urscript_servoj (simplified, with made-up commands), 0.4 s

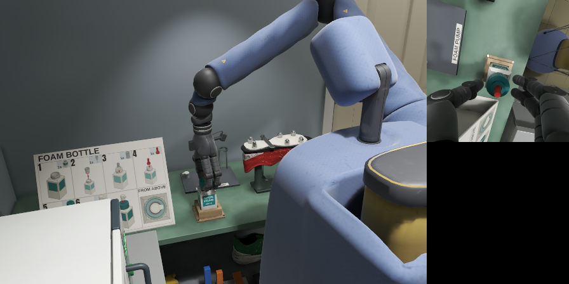R joints 130 2 -116 110 -54 29 13, 604 161 137, 0 0 -100, -100 -8 0, 58, tips 0 -41 176, 15 39 178, -15 39 178. Torso joints 535. Base. Camera -470 489 780, 86 -29 -41, -34 -94 -5
servoj([2.2627, 0.0425, -2.0299, 1.9250, -0.9413, 0.5098, 0.2306])
rq_move(158)
set_thumb([0.000, -0.041, 0.176])
set_index([0.015, 0.039, 0.178])
set_middle([-0.015, 0.039, 0.178])
set_torso([0.535])
set_base([0.000, 0.000, 0.0000])

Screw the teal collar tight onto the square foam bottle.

servoj([2.3404, 0.0022, -2.1210, 1.9343, -0.8058, 0.5418, -0.5520])
